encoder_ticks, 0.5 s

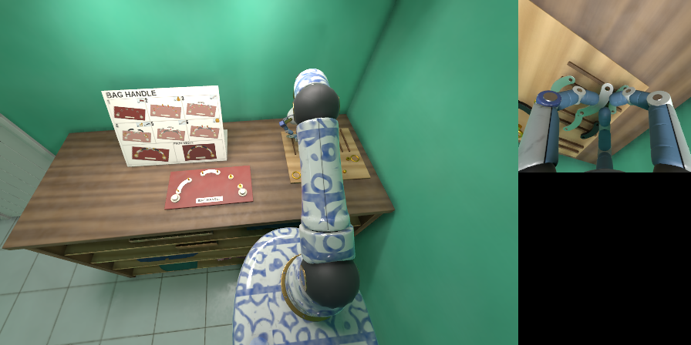R joints 0 53 -15 68 14 61 -19, 642 -79 55, 0 0 -100, 100 5 0, 17, tips 0 -18 133, 14 8 132, -14 8 132. Torso joints 518. Base. Head -6 56. Camera 12 143 711, 56 -6 -82, -10 -99 0
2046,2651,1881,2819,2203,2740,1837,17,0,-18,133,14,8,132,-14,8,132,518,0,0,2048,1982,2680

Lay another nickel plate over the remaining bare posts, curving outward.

1896,2532,1833,3033,2231,2658,2037,2,0,-14,131,12,6,131,-12,6,130,518,0,0,2048,1982,2680
